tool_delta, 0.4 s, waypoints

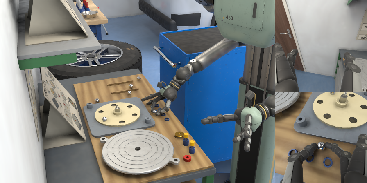R 59 887 1536, -63 68 -38, -54 -4 84, 20, tips 0 -20 144, 23 99 133, 0 17 145, -23 99 132. L 238 608 925, -88 7 -47, -46 11 88, 126, tips 0 76 145, 23 -102 129, 0 -74 147, -23 -102 129. Base. Camera 916, -2 45 89, 100 4 0

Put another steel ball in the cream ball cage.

R502500499500500500485t500515495i500492507m500481492r500491507 L500500500500500500500t500500500i500500499r500500499 B500500500
